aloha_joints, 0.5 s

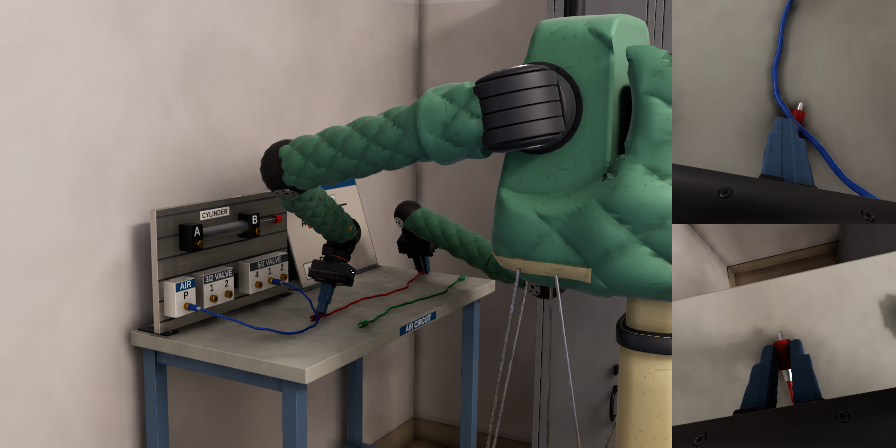R joints 17 30 14 82 -5 -96 69, 711 -784 827, -1 -50 -87, -100 2 0, 13. L joints 78 -8 -113 68 -101 95 -11, 725 -206 829, 2 50 -87, 100 -3 1, 0. Torso joints 794. Base. Camera -377 1593 1381, 50 -85 -16, -86 -51 0
[1.365, -0.137, -1.970, 1.185, -1.755, 1.658, -0.198, 0.00, 0.299, 0.518, 0.248, 1.429, -0.092, -1.675, 1.199, 0.12, 0.794, 0.000, 0.000, 0.000]

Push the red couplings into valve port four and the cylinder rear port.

[1.400, -0.135, -1.942, 1.215, -1.727, 1.690, -0.190, 0.00, 0.309, 0.522, 0.253, 1.492, -0.093, -1.745, 1.183, 0.00, 0.795, 0.000, 0.000, 0.000]
